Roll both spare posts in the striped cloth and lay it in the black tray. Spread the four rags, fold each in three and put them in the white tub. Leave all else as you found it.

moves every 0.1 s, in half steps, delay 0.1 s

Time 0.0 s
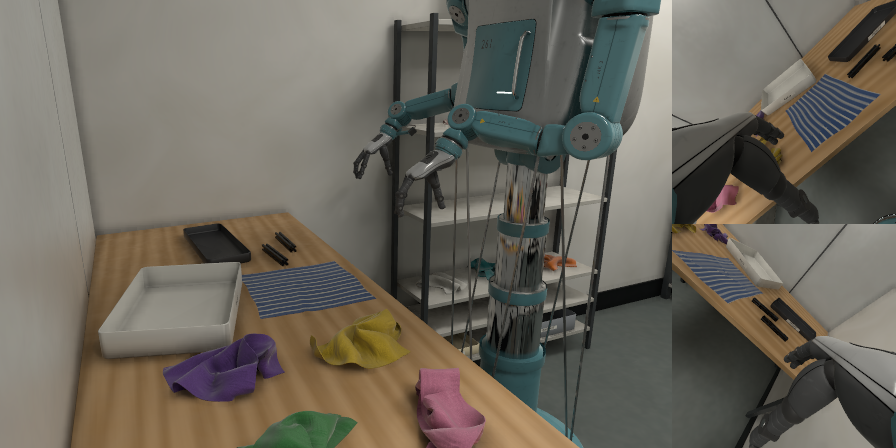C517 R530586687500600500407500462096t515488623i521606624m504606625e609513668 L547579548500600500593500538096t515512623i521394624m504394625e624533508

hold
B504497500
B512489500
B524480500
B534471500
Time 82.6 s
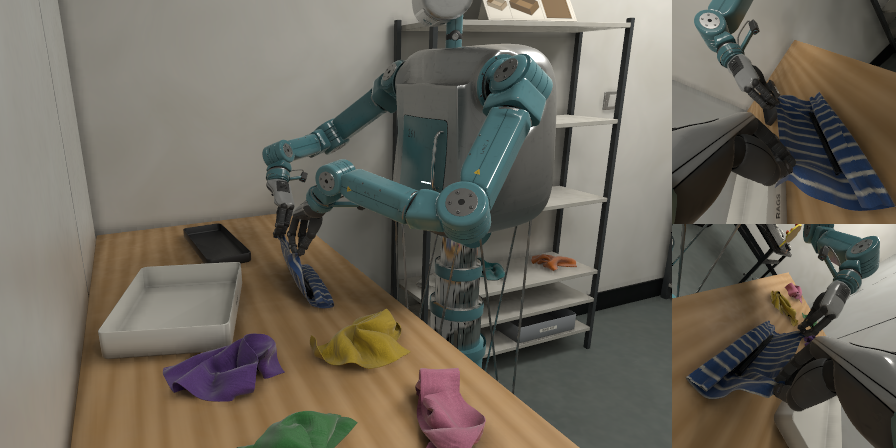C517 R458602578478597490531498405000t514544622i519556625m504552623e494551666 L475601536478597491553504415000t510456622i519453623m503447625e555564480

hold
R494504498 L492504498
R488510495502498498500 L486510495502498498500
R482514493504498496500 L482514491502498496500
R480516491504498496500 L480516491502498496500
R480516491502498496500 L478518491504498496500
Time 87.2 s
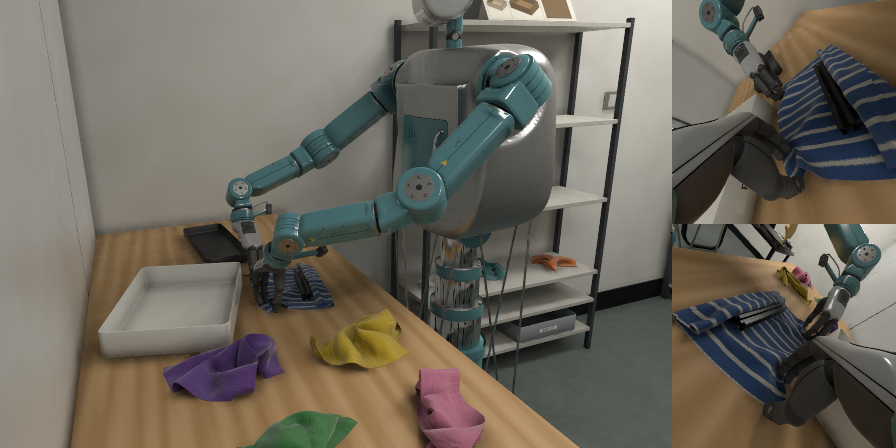C517 R441628574497600498535500406041t515518624i521576625m504572625e485555633 L456628526494600497560501420037t515481624i520428626m504430625e539560496

R510458503500502498500t500499500i500501500m499500500 L510458505502502500500t500500501i501499500m500498500
R516460503500504498500t500495501i500503501m500504501e498490540 L515460509502504498500
R526464503500504498500 L523462511500506498500t499507502
R536466500500504496500 L531466518500506498500
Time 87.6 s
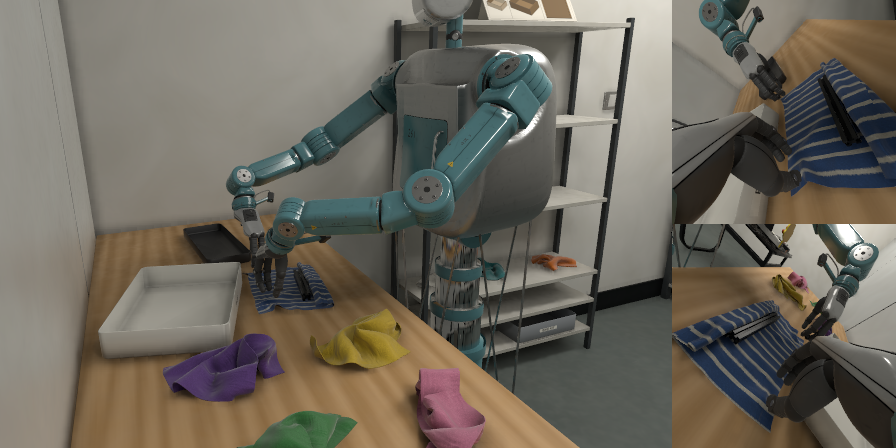C517 R442620574497600499534500406028t516526623i521570624m504568624e485554640 L458620527494600498560502420025t516472623i521433624m504433625e542560491

R546470500500504496500 L539470522502506496500
R552474497502506496500 L543474526502506496500
R556480497 L545480526502506498500
R554486497500504498500 L545486526500506498500
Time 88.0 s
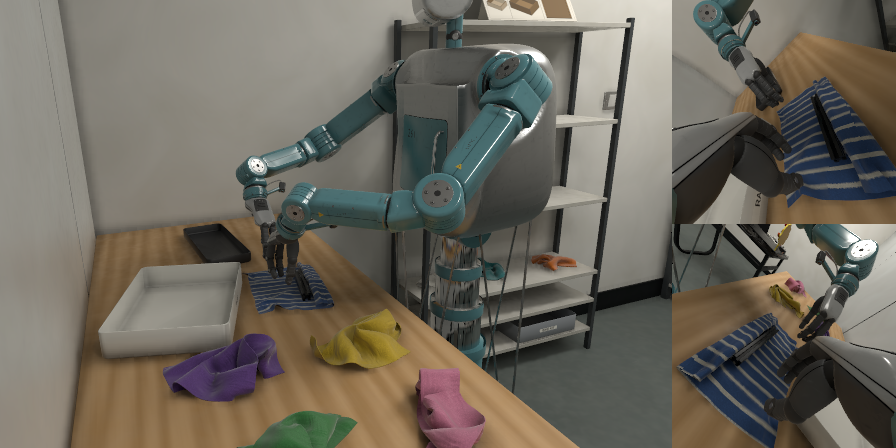C517 R452613574499600499530500405036t515521624i521572625m504572625e487553650 L466613531496600498556501417032t515477625i521430625m504430625e546562487

R548492497 L541492524500504498500
R530496498500502498500 L525496515
hold
L500500500
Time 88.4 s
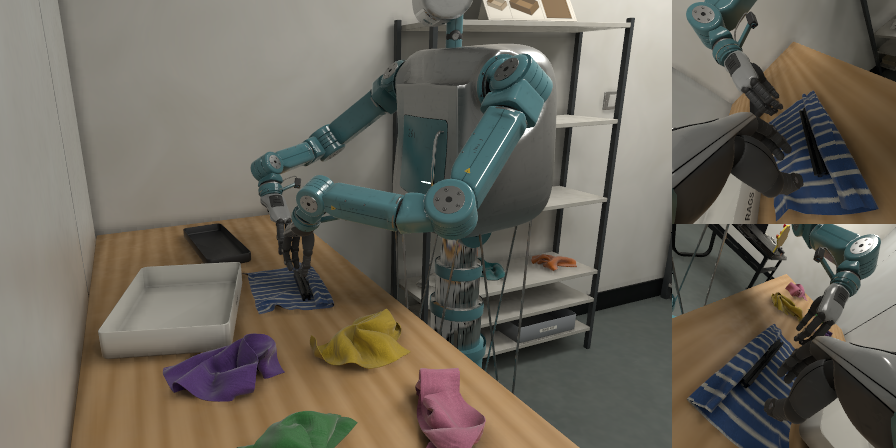C517 R461611574500600500528500404036t515521624i521572625m504572625e490554655 L474611536496600498553500415032t515477625i521430625m504430625e551564485

hold
hold
R508500508498500500500t500501500m500499500 L508502494502502500500t500497499
R515502515496502498500t500506499i500496499m500498499 L515504489504502500500t501493499i500502500m500501500
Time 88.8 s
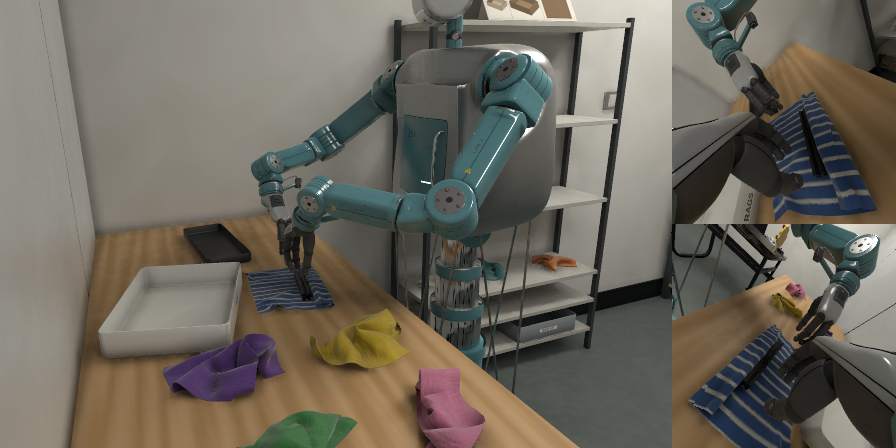C517 R461611574500600500528500404036t515521624i521572625m504572625e490554655 L474611536497600498553500415032t515477625i521430625m504430625e551564485

R521506521496504498500t500504500i500496500m500496500 L523506485506502502500t500497500i500501500
R523508523494504498500t500506500i500497500m500498500 L525508485506502502500t500497500i500504500m500504500
R523512523494502498500t500499501i500500501 L525512483506502502500t500498500i500504500e529502478
R523514523494502498500t500502500i500496500m500495500 L523514485506502502500t500496500m500504500e527502481
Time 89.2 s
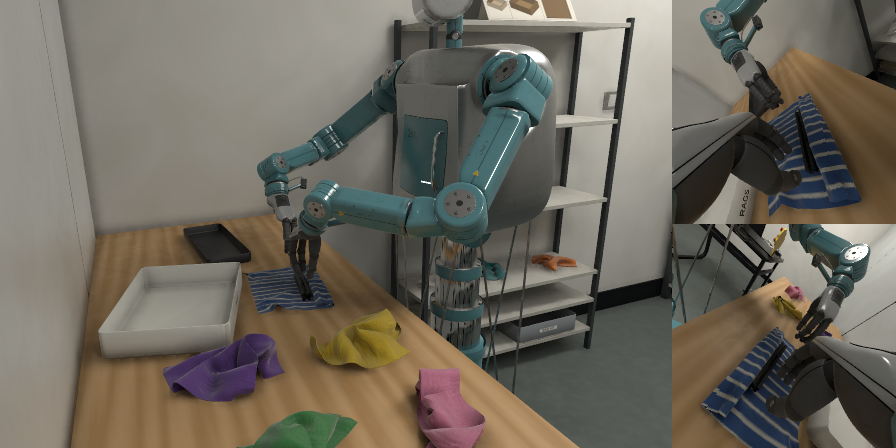C517 R465611577501600496526496404028t515526624i521569625m504569625e493554661 L478612533496600502552504415026t515473624i521431625m504431625e556565481

R521516521494504498500t500503500 L523518485508502502500i500504500m500504500
R521518521492504498500i500495500m500495500 L523520487508502502500t500497500i500504500m500504500
R519520519492504498500t500503500i500496500m500495500 L519520489508502502500t500497500i500504500m500504500
R517522519492504498500t499503500i500496500m500495500 L517520489506502504500t500497500i500504500m500504500
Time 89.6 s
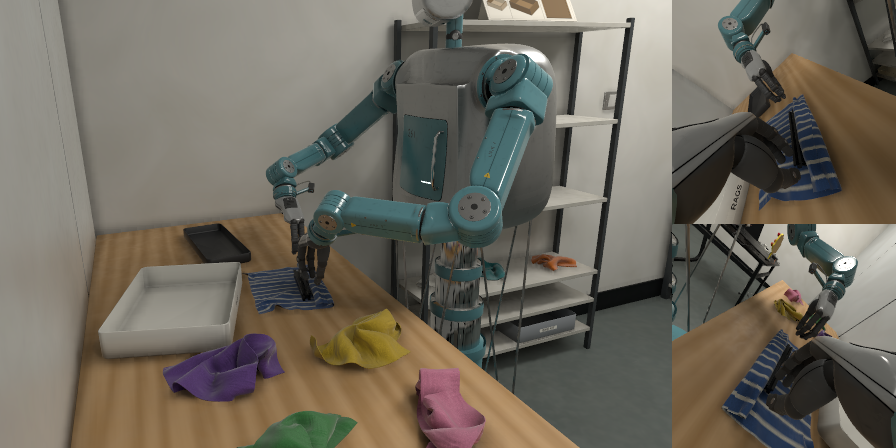C517 R470615582502600491524491403021t516528624i521565625m504565625e498555667 L483615530495600507551509414018t516469624i521436625m504436625e561566478

R513522515494504498500t499503500i500495500m500495500 L516522491506500502500t499497500i500504500m500504500
R511522513496502498500t500503500i500495500m500496500 L512522495504500502500t499497500i500504500m500504500
R509524510t500503500i500496500 L510524497t500495499i500503499m500501500
R508526508t500503500 L508524498t500499500i500501500m500501500
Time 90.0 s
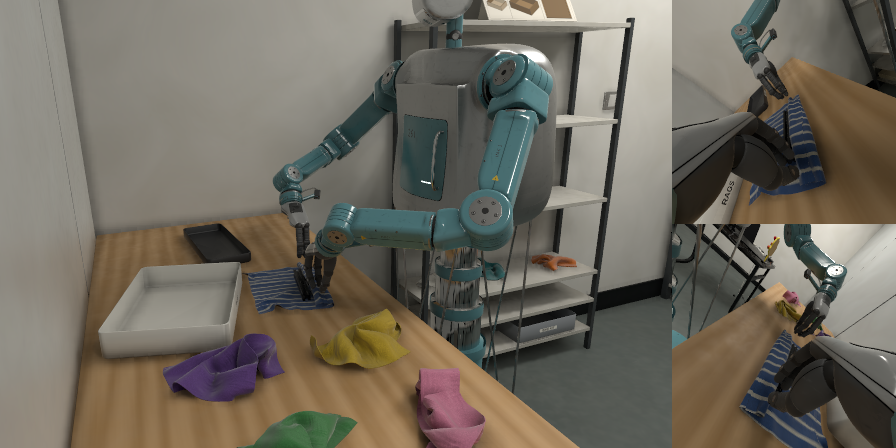C517 R473619585503599487521486403013t515532624i521560625m504559625e502556670 L486620529493599512550513415009t515466624i521441625m504441625e566567477

R506524506t500504500 L506524500t501496499i500502500m500501500
R504522504t500504499i500497499m500498499 L504522502t501491497i499506498m500504499
R502518502498500500500t501508498i500493498m500497499 L502516502t500501500i499500500m499500500
R502514500t500499500i500499500m500499500 L502512500t500496499i500502499m500501499
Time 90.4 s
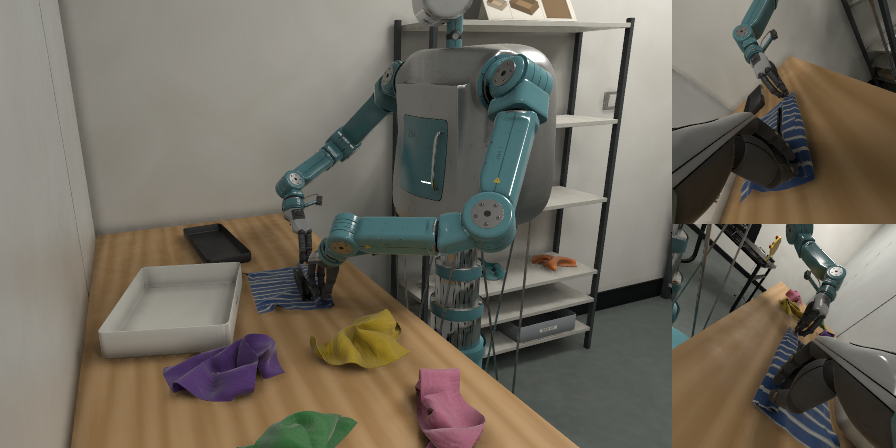C517 R474624586503599487521486403008t515535624i521558625m504558625e503557670 L487624529493599512550514415005t515462624i521443625m504442625e567569478

R502512500t500502500i500499500 L500512500t499505502i500497502m500499501
R502510500t499497501i500504501m500502500 L500512500t500501500i500499500m500501500
R500510502m500501500 L500510500t500497499i500502499m500502500
R500510502 L502510500t500502501i500499500m500499500
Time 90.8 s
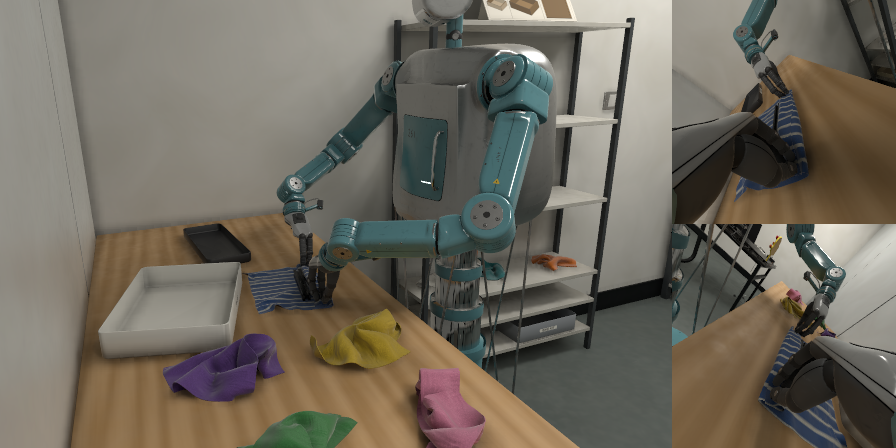C517 R475627586503599486521485403003t515538623i521555625m504556625e504558669 L488627528493599512550514414003t515461624i521444625m504443625e567569479

R506508502t500499501 L506506502
R512504503 L512502503
R518502505 L518502505t500503501
R520502505 L520502505
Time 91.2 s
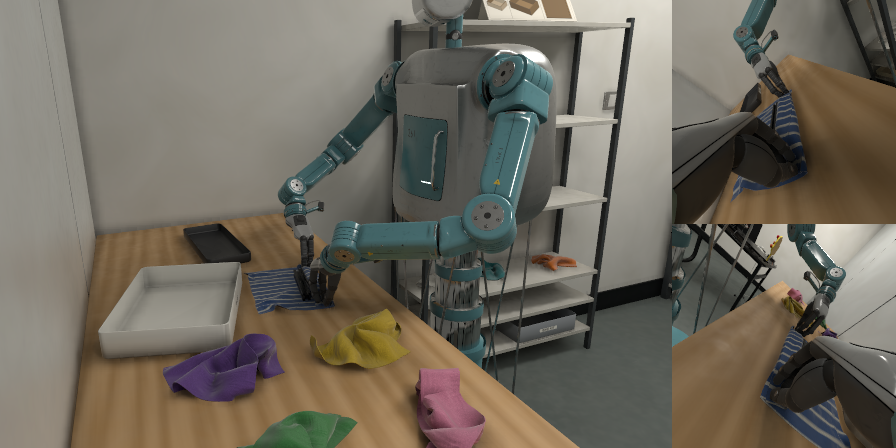C517 R476628586503599486521485403005t515537624i521557625m504557625e505559670 L489628529493599512550514414004t515462624i521443625m504443625e568569479

R520502505 L520502505
R520502507 L520502505t500503500
R520502507t501498500 L520502505
R516502505e501492510 L516502503
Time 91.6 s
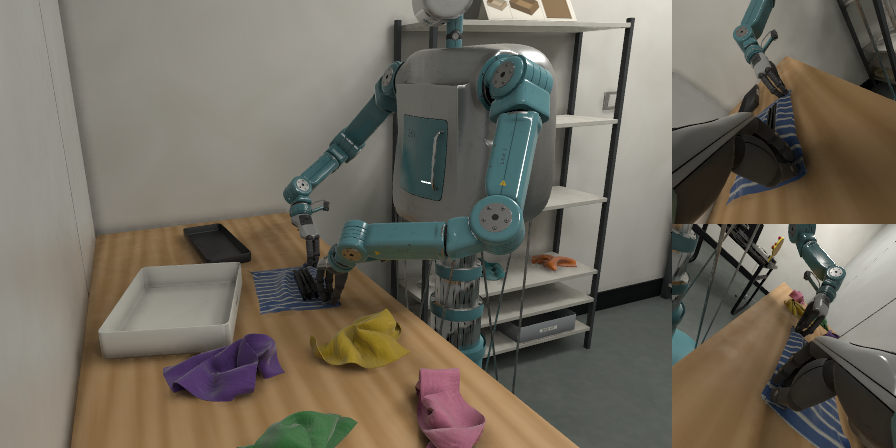C517 R479628587503599486521485403005t514538624i521557625m504557625e507558672 L492628530493599512550514414005t515462624i521443625m504442625e571570478

R510502503 L510502501t501503501
Rt501497501 Lt501499500i500501500
Lt501495499i500503499m500502499
R500502500t502497501 Lt501494498i500504498
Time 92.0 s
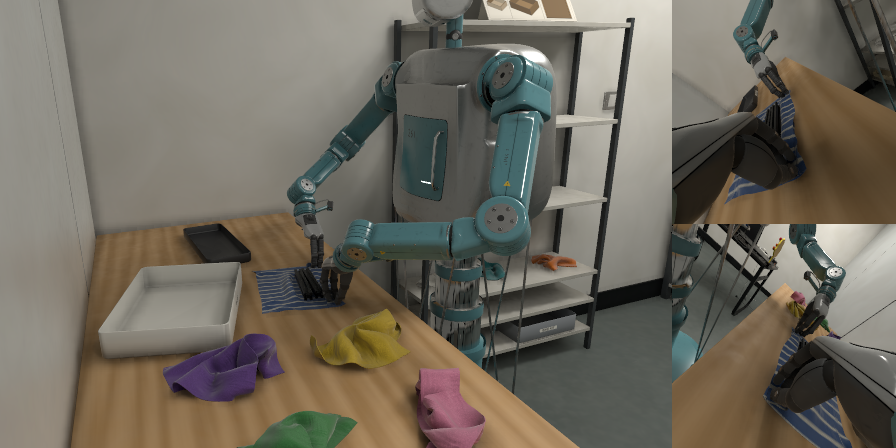C517 R482628588503599486521485403005t514537624i521557625m504557625e507557674 L495628530493599511550514414006t514463624i521443625m504442625e573570478

Li500503499
L498500502502502500500t501498500
hold
L498500500500500500500
